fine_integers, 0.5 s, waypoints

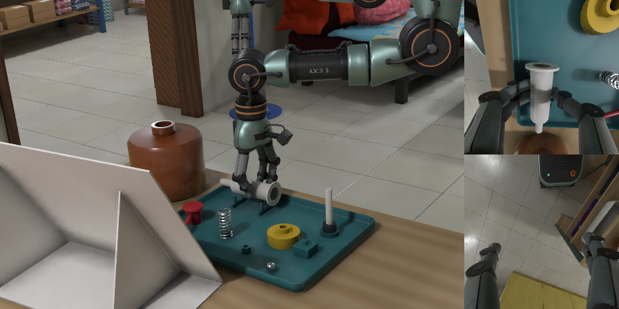R 487 -203 199, 0 0 -100, 0 100 0, 126, tips 0 -75 146, 12 74 147, -12 74 147. L 413 274 48, 0 0 -100, 50 87 0, 27, tips 0 21 145, 12 -23 146, -12 -23 146. Base. Camera 238 1530 645, 16 -91 -38, -99 -14 -7
48676,-20266,19947,-4,-31390,10,12610,0,-7489,14558,1152,7363,14674,-1152,7363,14674,41327,27430,4786,8048,30326,-35,2716,0,2120,14499,1151,-2304,14640,-1152,-2308,14646,0,0,0

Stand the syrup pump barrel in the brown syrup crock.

48663,-20277,19949,-5,-31402,4,12610,0,-7487,14560,1151,7360,14675,-1152,7360,14675,42644,26562,11839,3032,31107,-4075,1228,0,206,13738,1151,-895,14185,-1151,-898,14186,2,0,-4
